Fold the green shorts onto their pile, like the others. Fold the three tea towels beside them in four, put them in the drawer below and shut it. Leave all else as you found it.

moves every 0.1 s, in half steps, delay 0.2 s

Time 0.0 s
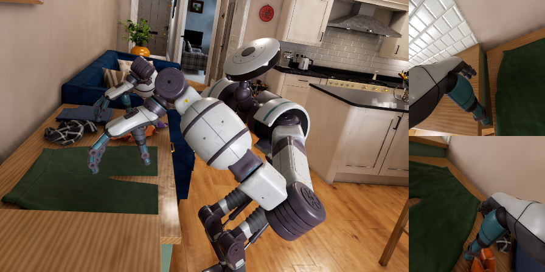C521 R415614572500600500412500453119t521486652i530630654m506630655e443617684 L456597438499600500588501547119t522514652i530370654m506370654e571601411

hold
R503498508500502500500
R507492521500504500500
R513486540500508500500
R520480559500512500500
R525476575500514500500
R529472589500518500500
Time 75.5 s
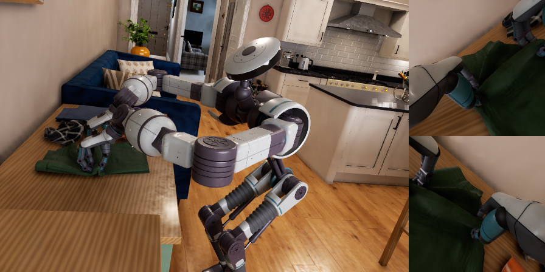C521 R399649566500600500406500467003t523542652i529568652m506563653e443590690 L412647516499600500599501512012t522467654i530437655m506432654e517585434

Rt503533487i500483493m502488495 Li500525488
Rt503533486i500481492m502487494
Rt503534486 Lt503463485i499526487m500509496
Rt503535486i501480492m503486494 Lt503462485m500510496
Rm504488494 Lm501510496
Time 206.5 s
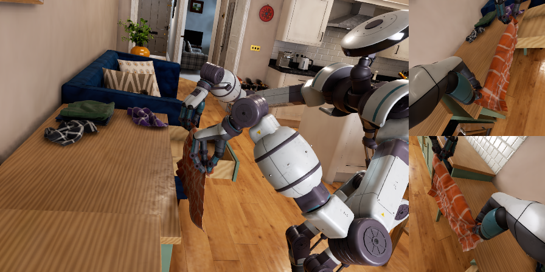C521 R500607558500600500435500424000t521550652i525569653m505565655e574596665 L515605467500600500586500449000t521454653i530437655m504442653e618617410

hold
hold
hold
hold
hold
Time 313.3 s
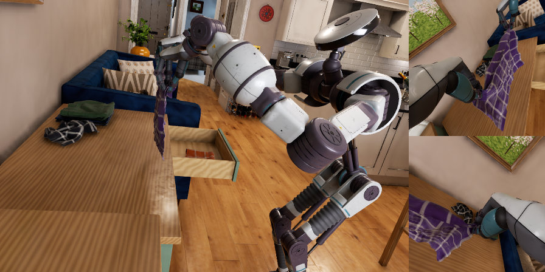C521 R459557606483598499402482493000t519549654i530560654m510562655e547569690 L475555507485598510580518443000t522454654i530435656m505442652e582564430

B502518500
B501515500
B501511500
B501507500
B501504500
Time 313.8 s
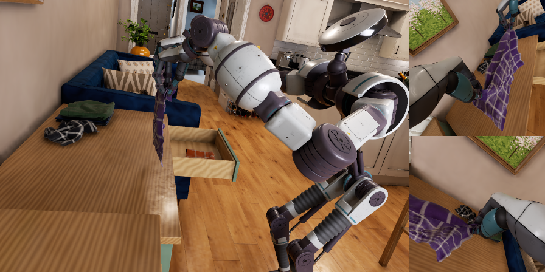C521 R459557597483598499402483493000t519549654i530560654m510562655e547569681 L475555498485598510580518443000t522454654i530435656m505442652e583564421

B503503500
B511505500
B523510500
B535516500
B546521500
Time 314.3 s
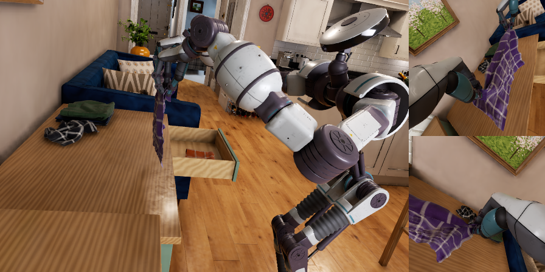C521 R458556595482598498402482493000t519549654i530560654m510562655e543569678 L474554497485598510580518443000t522454654i530435656m505442652e579564417

B554525501
B558527501
B559527500
B557526500
B552524500
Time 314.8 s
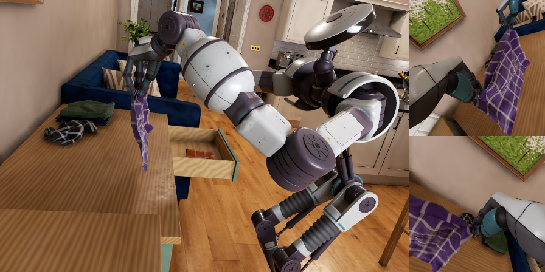C521 R430557576483598499402483493000t519549654i530560654m510562655e518569661 L446555478485598510580518443000t522454654i530435656m505442652e554564400

B545521500
B536517500
B525511500
B512505500
hold
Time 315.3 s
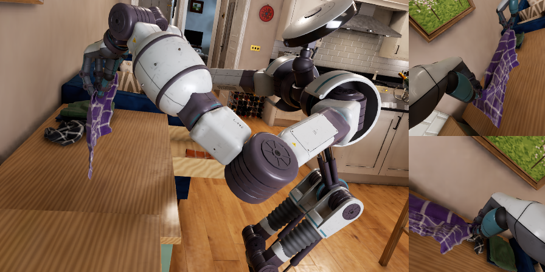C521 R410558562483599499402483493000t519549654i530560654m510562655e498569647 L426556464486598510580518443000t522454654i530435656m505442652e534564387

hold
hold
hold
hold
hold
